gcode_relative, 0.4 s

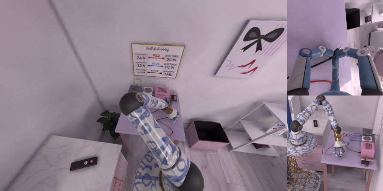R 473 -84 25, 17 -51 -85, -68 -68 28, 8, tips 0 -13 132, 9 5 130, -11 7 133. Base. Head 4 46. Camera 21 156 743, 70 4 -72, 6 -100 0

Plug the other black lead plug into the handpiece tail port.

G91 G1 X16.6 Y-3.7 Z15.4 A-9.1 B-3.2 C12.5 S0.0
M100 (index) 2.1 1.1 1.9
M100 (middle) -0.9 -0.9 -0.1
